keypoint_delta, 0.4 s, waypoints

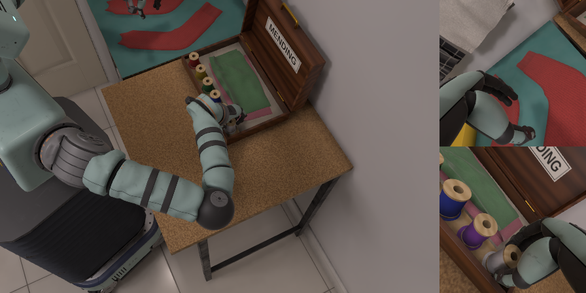R 30 1131 631, -1 100 0, 84 0 54, 30, tips 12 17 104, 18 60 106, 3 59 105. L -232 1067 1017, 1 100 0, -70 1 -71, 44, tips 13 -11 104, 17 -68 105, 3 -68 105. Base. Camera 1189, 0 90 44, 100 0 0

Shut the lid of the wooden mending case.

R499452506513502508506498502t501506500i500497499m501500500 L500500500500500500500500500t500500500i500500500m500500500 B500500500
